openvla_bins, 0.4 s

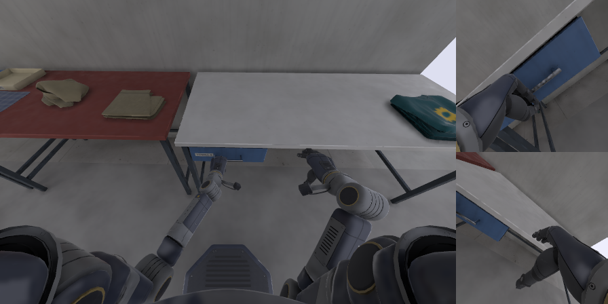R 281 66 568, 0 32 95, 1 -95 32, 96, tips 16 -12 123, 21 106 124, 4 106 126, -13 107 122, -28 104 102. L -22 71 812, 8 14 99, -14 98 -13, 0, tips 15 -37 124, 21 -47 124, 5 -42 121, -12 -45 119, -28 -53 110. Base. Head 0 52. Camera 1364, 0 -62 -78

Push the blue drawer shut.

128 128 129 128 128 128 255 128 128 128 128 128 128 128 128 128 128 128 128 128 128 128 124 151 106 128 128 128 255 128 170 127 128 89 128 127 84 128 128 84 128 127 91 124 128 128 128 128 128
